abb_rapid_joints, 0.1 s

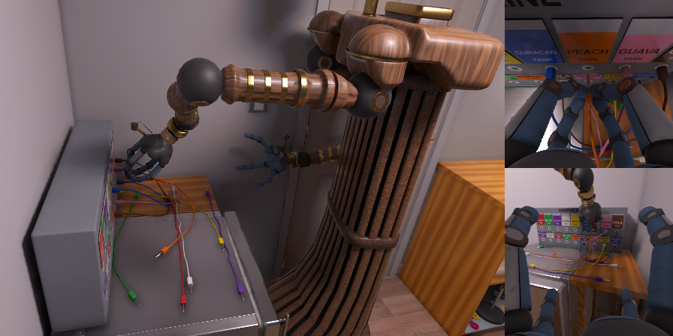R joints 5 -59 10 125 134 -52 3, 318 -181 155, 88 45 17, 44 -59 -68, 195, tips 0 -110 179, 109 0 179, 0 109 179, -109 0 179. L joints 16 96 -121 105 43 -73 -107, 767 17 171, 67 13 -73, 64 -60 48, 14, tips 0 16 175, 14 0 174, 3 -18 176, -18 3 176. Torso joints 445. Base. Camera 485 1170 810, -11 -88 -45, -99 7 10
T_ROB_R: MoveAbsJ [4.9,-59.1,9.7,125.2,134.2,-51.9,3.2], vmax, fine, tool0;
T_ROB_R: g_MoveTo 195.4;
T_ROB_R: Set_thumb [0.0,-109.6,178.9];
T_ROB_R: Set_index [109.4,0.0,179.0];
T_ROB_R: Set_middle [0.0,109.4,179.0];
T_ROB_R: Set_ring [-109.4,0.0,179.0];
T_ROB_L: MoveAbsJ [16.1,95.6,-121.0,104.7,42.6,-72.9,-106.9], vmax, fine, tool0;
T_ROB_L: g_MoveTo 13.9;
T_ROB_L: Set_thumb [0.0,15.6,175.3];
T_ROB_L: Set_index [14.1,-0.4,174.0];
T_ROB_L: Set_middle [3.4,-18.0,176.1];
T_ROB_L: Set_ring [-17.6,3.3,176.3];
Set_torso [445.1];
Set_base [0.0,0.0,0.0];

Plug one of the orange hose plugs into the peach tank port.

T_ROB_L: MoveAbsJ [16.3,95.8,-120.7,104.2,43.8,-72.3,-107.9], vmax, fine, tool0;
T_ROB_L: g_MoveTo 0.0;
T_ROB_L: Set_thumb [0.0,15.5,175.5];
T_ROB_L: Set_index [14.3,-0.4,174.0];
T_ROB_L: Set_middle [0.3,-12.7,173.5];
T_ROB_L: Set_ring [-12.3,0.1,173.6];
Set_base [0.0,-0.1,0.0];
